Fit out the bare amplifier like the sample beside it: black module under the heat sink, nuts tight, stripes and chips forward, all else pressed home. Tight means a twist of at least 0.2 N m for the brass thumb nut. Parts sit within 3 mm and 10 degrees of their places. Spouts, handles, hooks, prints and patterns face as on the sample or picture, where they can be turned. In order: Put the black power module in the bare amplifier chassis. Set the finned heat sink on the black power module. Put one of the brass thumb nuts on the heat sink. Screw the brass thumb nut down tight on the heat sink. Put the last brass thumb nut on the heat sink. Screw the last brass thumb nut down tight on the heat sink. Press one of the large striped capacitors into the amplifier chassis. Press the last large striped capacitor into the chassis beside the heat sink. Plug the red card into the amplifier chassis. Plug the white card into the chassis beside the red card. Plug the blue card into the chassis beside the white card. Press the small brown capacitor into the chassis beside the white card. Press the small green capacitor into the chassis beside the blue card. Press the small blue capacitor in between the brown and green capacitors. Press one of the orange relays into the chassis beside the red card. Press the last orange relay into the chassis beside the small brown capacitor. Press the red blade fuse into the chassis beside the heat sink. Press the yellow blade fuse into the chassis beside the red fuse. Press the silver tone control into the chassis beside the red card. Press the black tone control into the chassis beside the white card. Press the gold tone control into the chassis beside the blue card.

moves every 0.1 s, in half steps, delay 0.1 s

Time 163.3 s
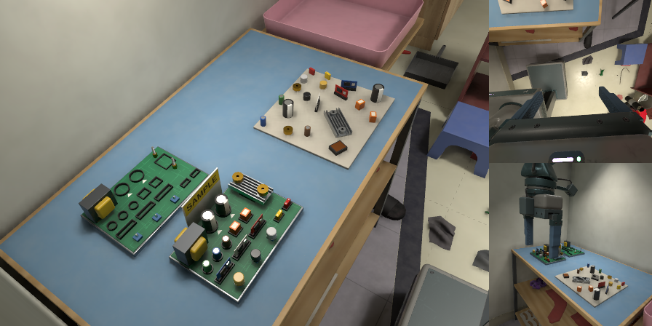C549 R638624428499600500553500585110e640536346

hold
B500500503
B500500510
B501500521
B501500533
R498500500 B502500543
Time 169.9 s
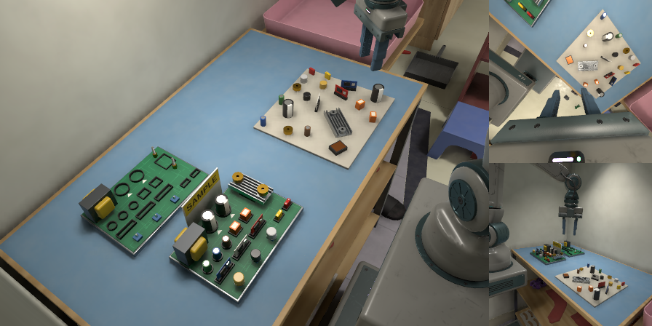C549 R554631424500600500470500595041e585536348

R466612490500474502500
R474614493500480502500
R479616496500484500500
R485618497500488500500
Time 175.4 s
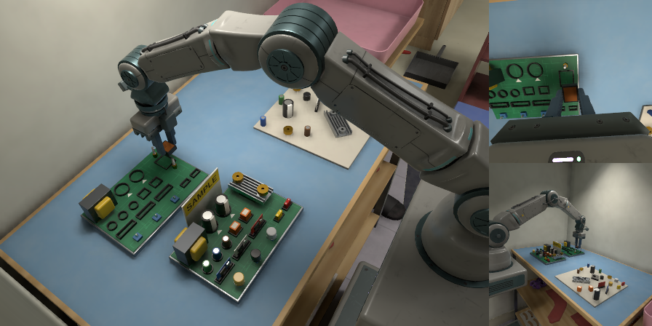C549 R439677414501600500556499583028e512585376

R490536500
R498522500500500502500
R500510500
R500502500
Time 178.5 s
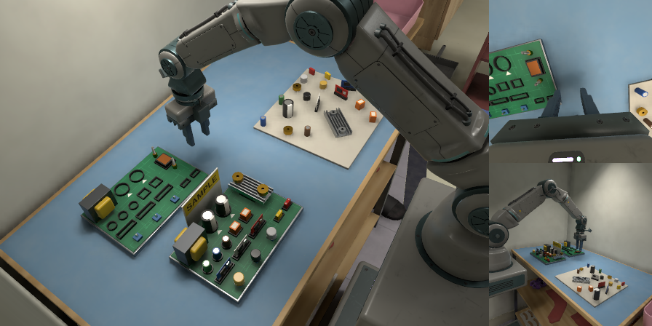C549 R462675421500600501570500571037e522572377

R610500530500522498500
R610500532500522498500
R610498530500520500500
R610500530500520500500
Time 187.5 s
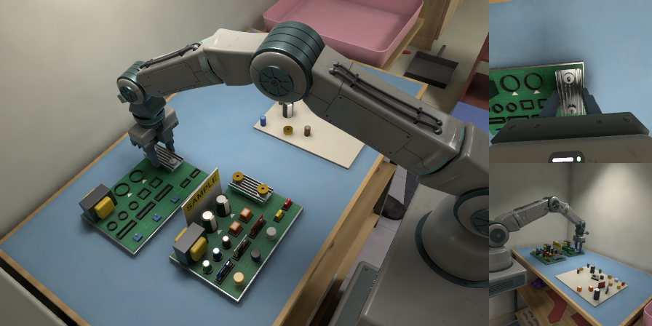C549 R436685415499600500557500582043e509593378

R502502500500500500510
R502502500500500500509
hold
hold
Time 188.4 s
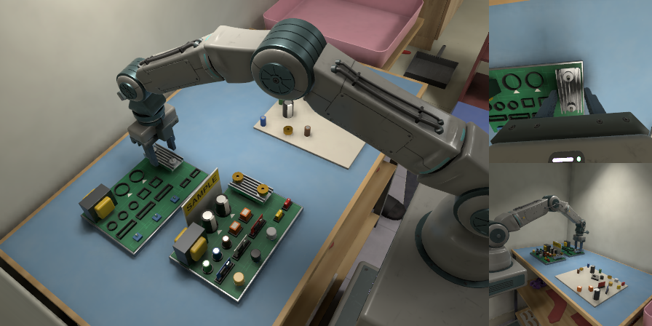C549 R437683415500600500557500582052e510591378

R562456549500480500500
R577466561500474500500
R584478566500472498500
R586490567500472498484
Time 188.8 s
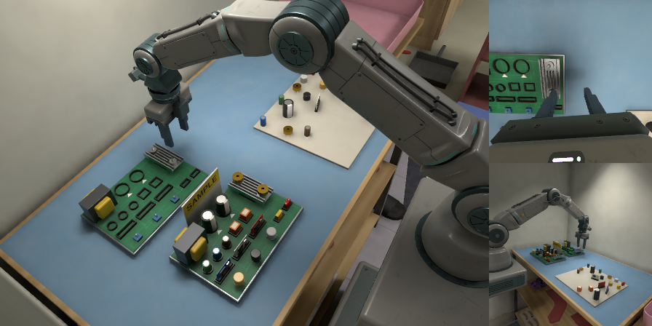C549 R448674424499600500546500589052e518581382

R586496569500472500500
R588498569500470500500
R588500569500470500500
R586500567500472500500
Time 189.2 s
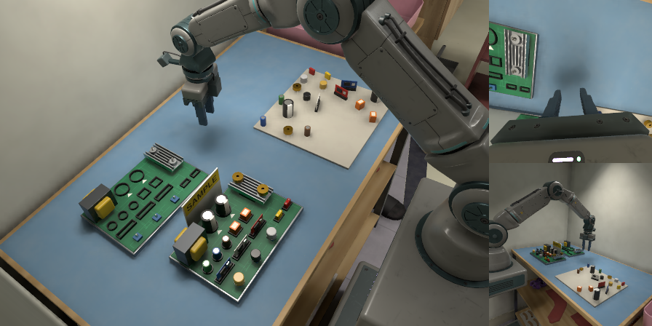C549 R466672437499600500527500596036e529574390

R586500569502472500500
R586498569500472498500
R586500567500470498500
R586500569500472500500
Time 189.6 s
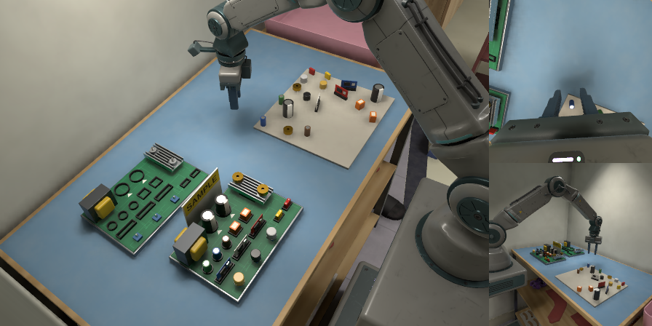C549 R484673451500600500507500600036e539571397

R588502567500472500500
R586504569500472500500
R586510569500470500500
R584516568502472500500
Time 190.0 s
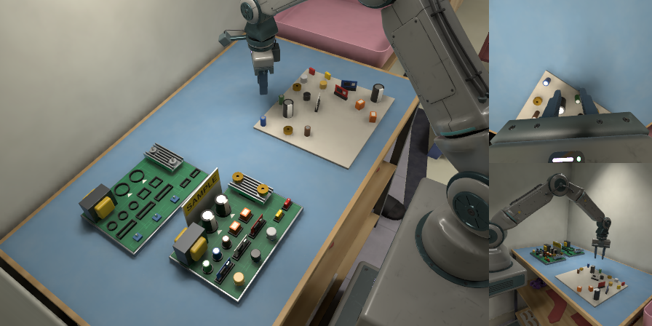C549 R502673464500600500486500599036e549571404

R584524566502472500500
R577532561500474500500
R565540551500480500500
R545542534500486500500
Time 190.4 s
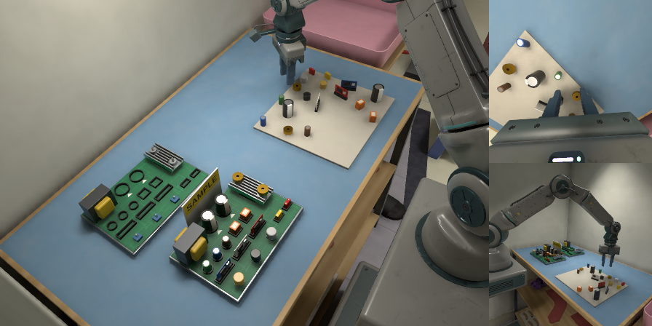C549 R519677477500600501467499594036e559575412

R524538518
R510528508500496500500
R500518502
R500508500
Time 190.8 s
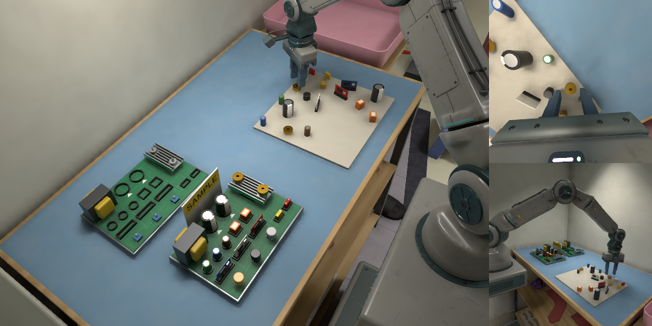C549 R525685482499600500461500592036e562580417

hold
R500500500
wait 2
R498506498
R498512498
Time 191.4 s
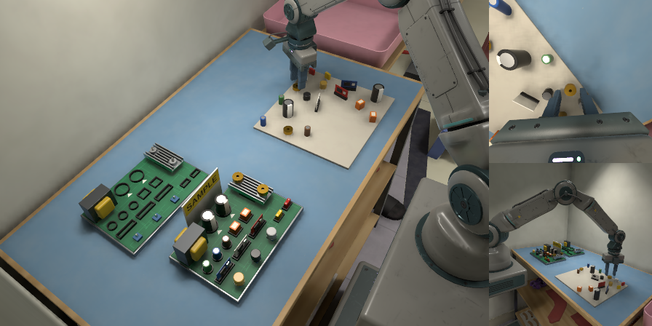C549 R525686482500600500460500592036e561580417

R498518498
R500518500
R500514500
R500508500
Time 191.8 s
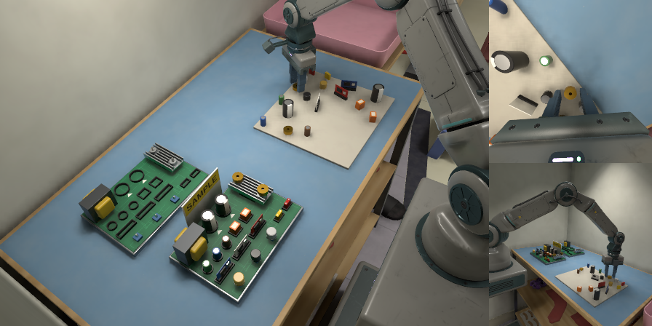C549 R525689482499600500460499592036e561582418

hold
hold
R500500500500500500464
hold
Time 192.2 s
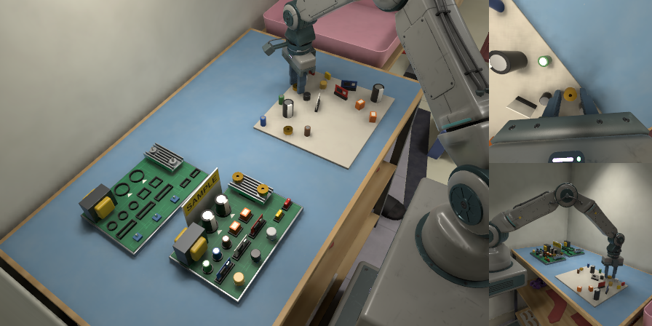C549 R525690482500600500460500592036e561582419

hold
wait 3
R500486500
R497472496500498500500
R486452490500492500500
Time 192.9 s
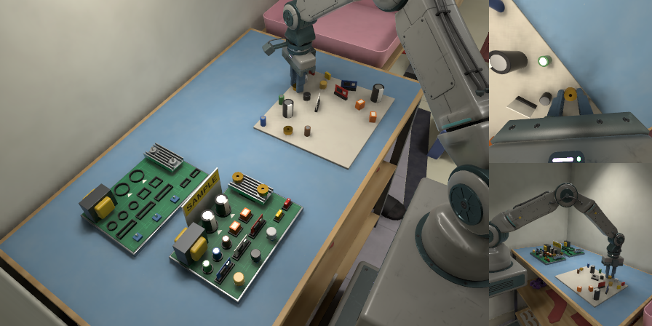C549 R525690482500600500460500592024e561582418

R472442479500484500500
R449436465500472500500
R430440452500462498500
R418448444500456498500
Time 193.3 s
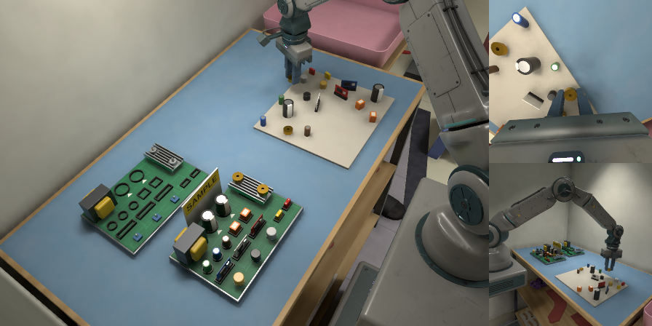C549 R519679478499600500451499587024e560576414

R412458441500454500500
R411470437500452500500
R407476438500450500500
R405482437500450500500
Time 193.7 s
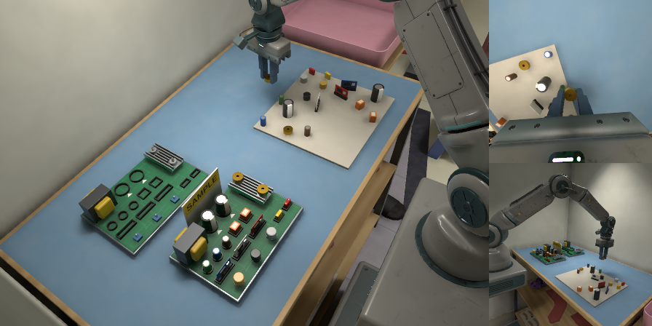C549 R502670467500600500426500567024e554572408

R407486436500450500500
R407492436500450500500
R407496436500450502500
R407500438500450502500
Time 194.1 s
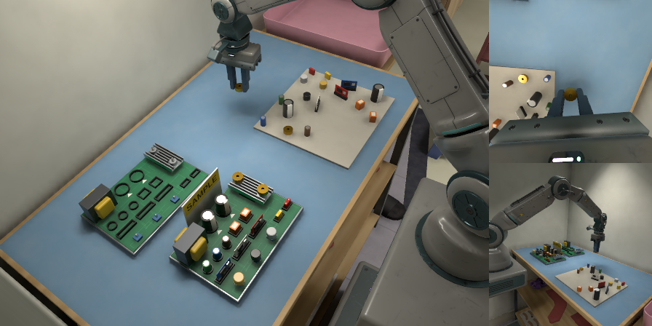C549 R482667454500600500407500537024e546574405

R407502438500450500500
R407504436500450500500
R407506436500450500500
R407508436500450500500
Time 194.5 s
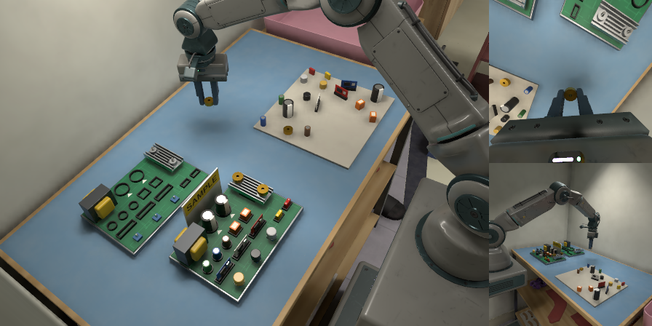C549 R463667442500600500400500502024e536580402

R407510436500450500500
R407514436500450500500
R411516439500452502500
R421522448500458502500
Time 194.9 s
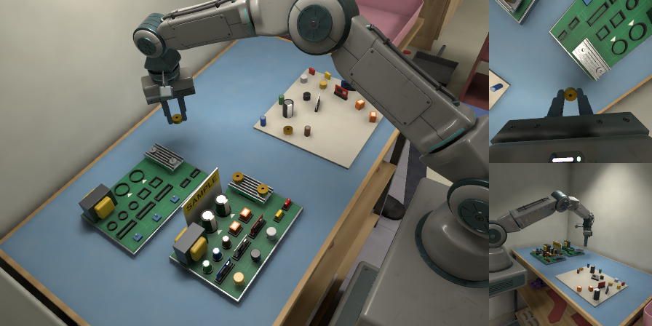C549 R444669429500600500406500467024e523590398

R437524459500466500500
R460526473500478500500
R479526486500488500500
R491518498
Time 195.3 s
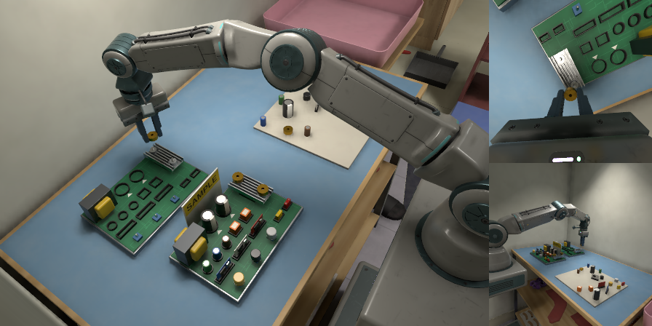C549 R430674420500600500417500444024e512602392

R498510498
R500502500
R502500500
hold
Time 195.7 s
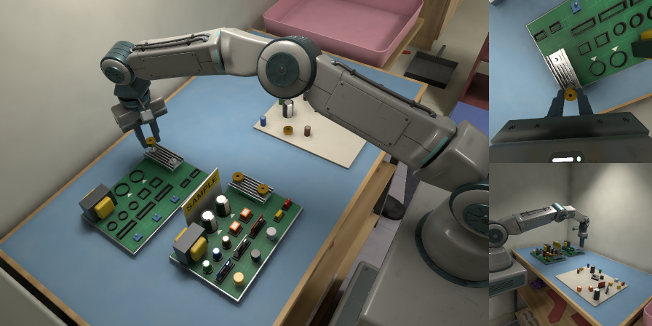C549 R429677420500600500418500443024e511604391

hold
hold
R500506498
R500512498
R500516498
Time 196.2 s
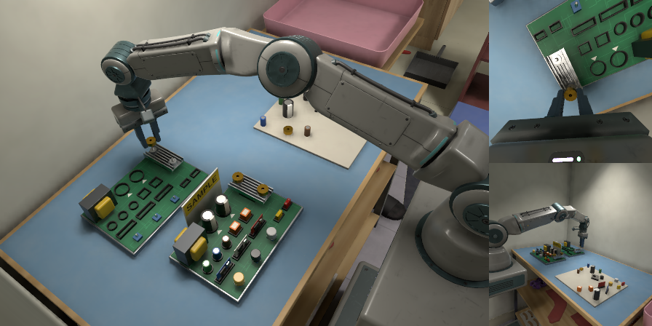C549 R429677420500600500418500443024e511604391

R500514500
R500512500
R500512500
hold
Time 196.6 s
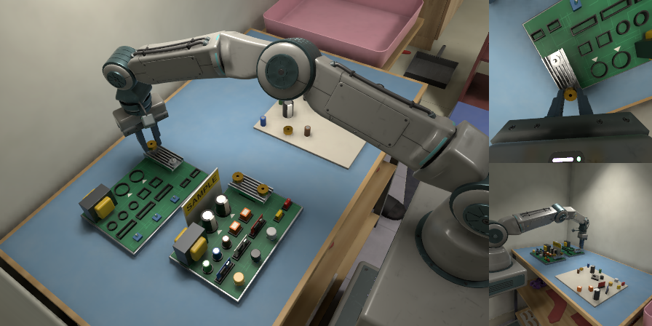C549 R429680419500600500418500443024e511606391

hold
R500504500500526500507
R500504500500556500500
R500504500500584500500
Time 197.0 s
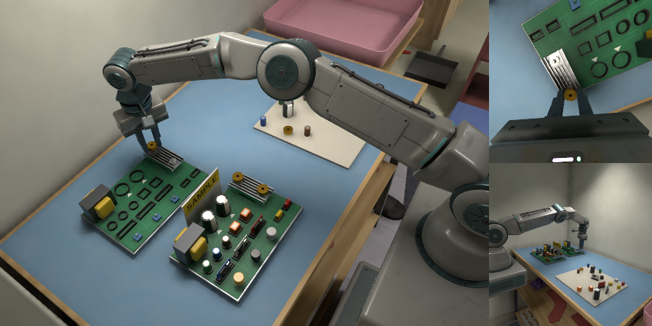C549 R429680419500600500415500447024e511606391

R500504500500602502500
R500504500500614502500
R500504500500616500500
R500504500498616500500
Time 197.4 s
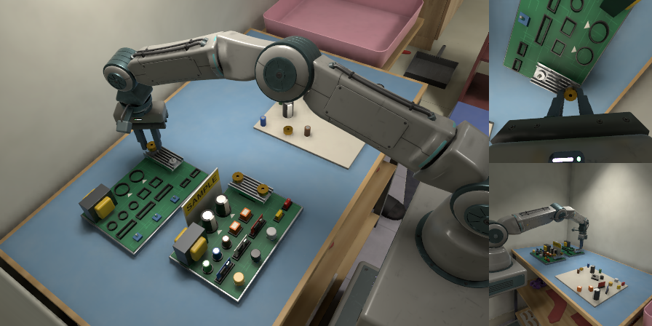C549 R429680419499600500401499511024e510604390

R500504500498616500500
R500504500500616500500
R500502500500616500500
R500502500500614500500
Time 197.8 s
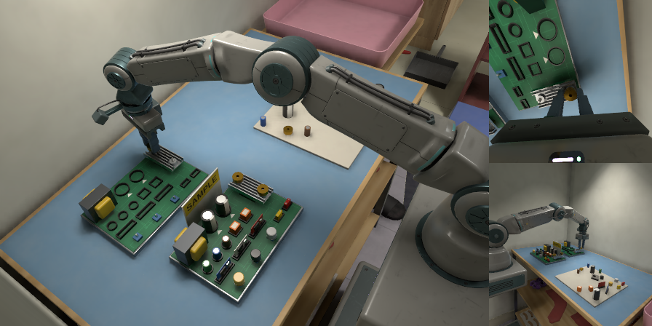C549 R429680420499600500439499579024e509603387

R500502500500614500500
R500504500500614500500
R500504500498610500500
R500502500498586500500
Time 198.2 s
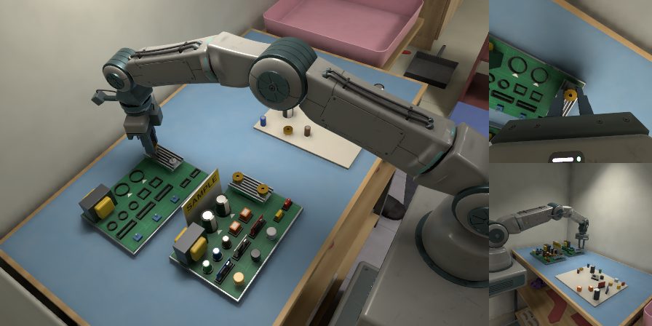C549 R429680420500600501514500599024e508603384

R500502500500558500500
R500502498500542500500
R500502498500538500500
R500502498500538500500
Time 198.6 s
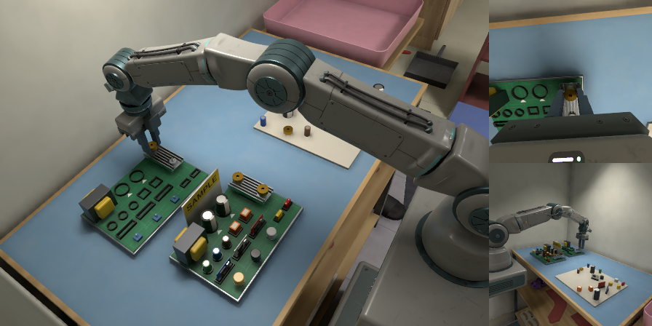C549 R429680420500600500558500581024e507603383

R500502500500542500500
R500502498500566500500e498502500
R500504498500594500500
R500504498500610500500
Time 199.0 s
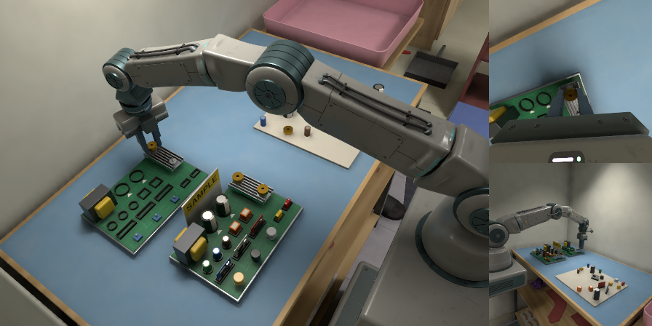C549 R429680420500600500582500557024e507603382

R500504498500614500500
R500504498498614500500
R500504498500614500500
R500504498500614500500
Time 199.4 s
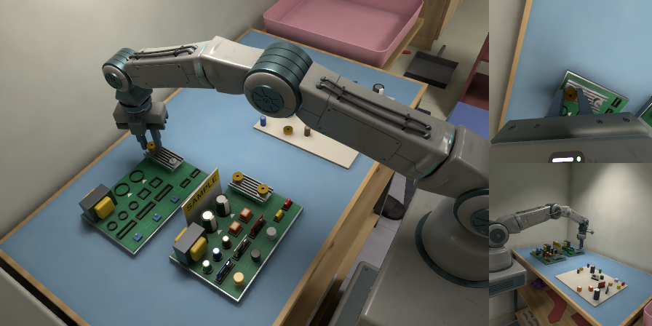C549 R429680420500600500599500483024e505603380

R500504498500616500500
R500504498500616500500
R500504498500610500500
R500504498500594500500
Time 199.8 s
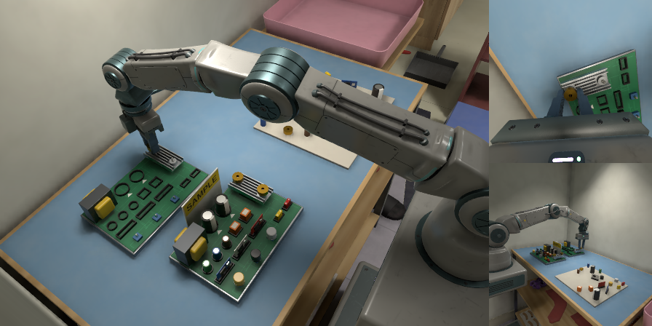C549 R429680420500600500556500417024e504604378

R500504498500572500500
R500504498500542500500
hold
hold
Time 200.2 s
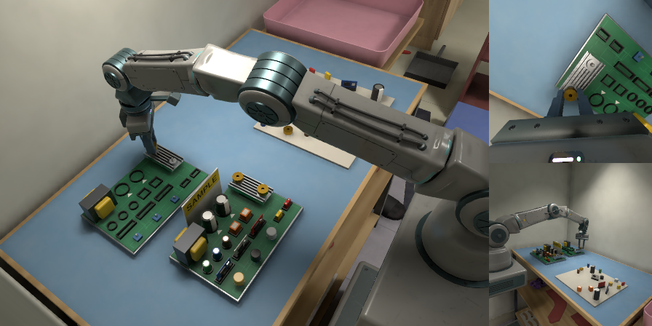C549 R429680420500600500507500400024e503604376

hold
R500500500500500500500
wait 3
R500502498500472500510
R500502498500442500508
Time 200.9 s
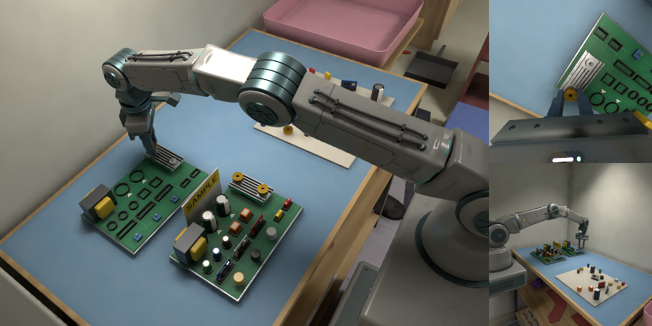C549 R429680420500600500507500400024e503604376

R500502498500414500500
R500500500500398500500
R500500500500388500500
R500500500500386500500
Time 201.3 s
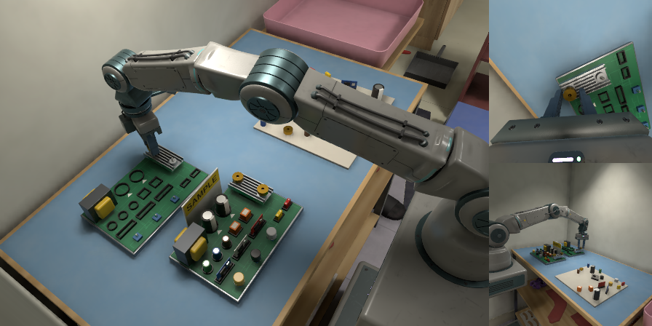C549 R429681419500600500564500423032e504604377

R502500502500386500500
R500500500500386500500
R500500500500386500500
R500498500500388500500
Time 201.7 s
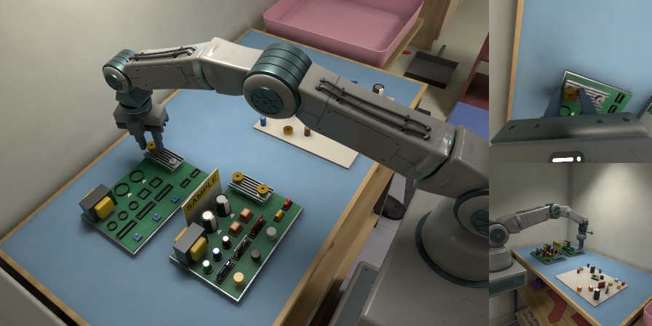C549 R429681419500600501600500492032e505603380

R500498500500388500500
R500498500500386500500
R500500502500386500500
R500500502500386500500
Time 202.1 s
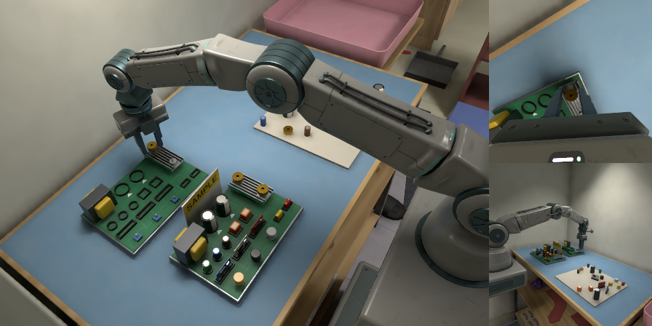C549 R429681419499600500576500566032e507602382

R500500500500386500500
R500500500500386498500
R500500500502386500500
R500500502502388500500
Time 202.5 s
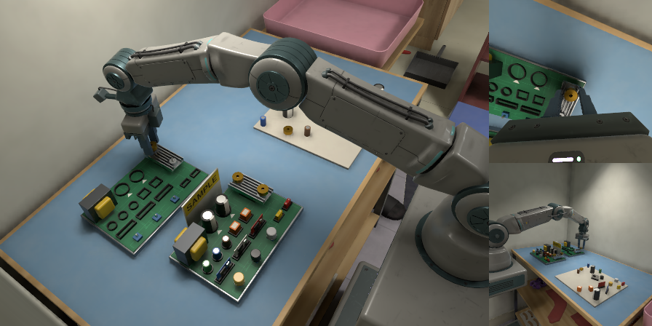C549 R429681419500600500506500600032e508603385

R502498502500388500500
R500500500500386500500
R500502500500386500500
R500500500502386500500
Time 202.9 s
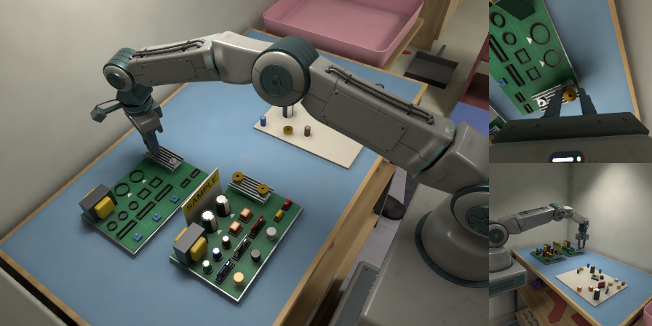C549 R429681420499600500433500574032e509604387

R500500500502386500500
R500498500500386500500
R502500500500388500500
R500500500500390500500
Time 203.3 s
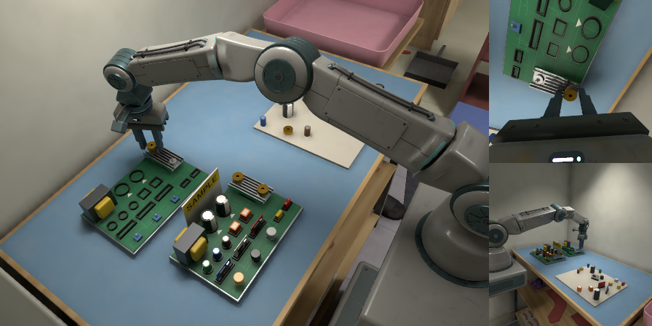C549 R429681420500600500400500504032e510605389

R500500500500406500500
R500500502500432500489
R500500502500486500500
R500500498500538500500
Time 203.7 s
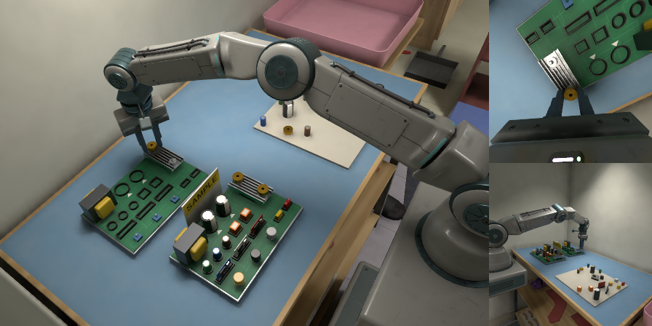C549 R429681420499600500414499449025e511605391

R500500498500582500500
R500500498500602500500
R500500498500612500496
R500500498500614500500e497498494
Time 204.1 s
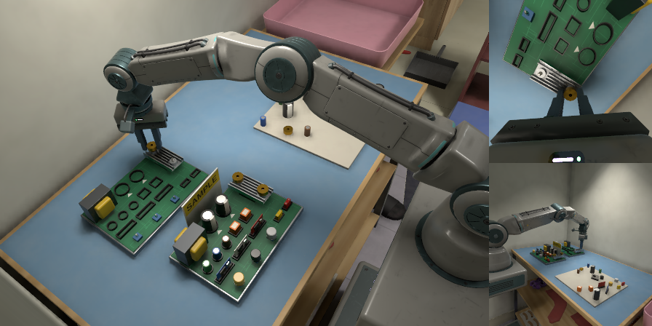C549 R429681420500600500400500503025e510605390

R500500498498614500500
R500500498498614500500
R498500498500614500500
R498500498500614500500
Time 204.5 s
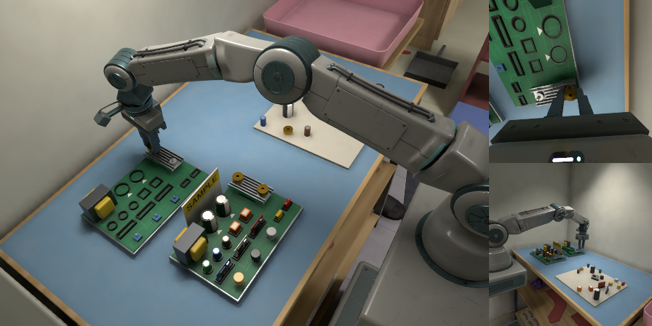C549 R429681420500600500433500574025e510604389

R498500498500614500500
R498500498500614502500
R498500498500614502500
R498500498500612502500
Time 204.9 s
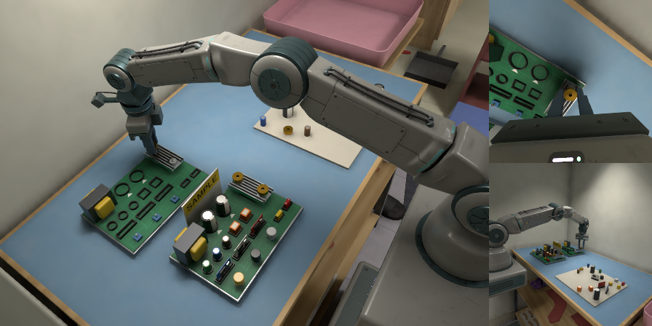C549 R429681420500600500506500600024e508603386

R498500498500612500500
R498500498500614500500
R498500498500614500500
R498500500500614502500
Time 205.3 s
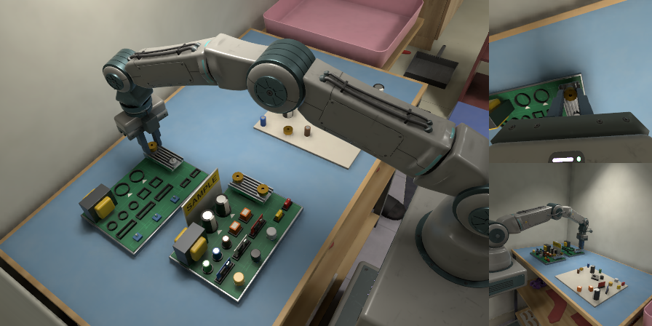C549 R429681419500600500575500566024e507603383

R498502500500614502500
R498502500500614500500
R498502498500614500500
R498502498500614502500
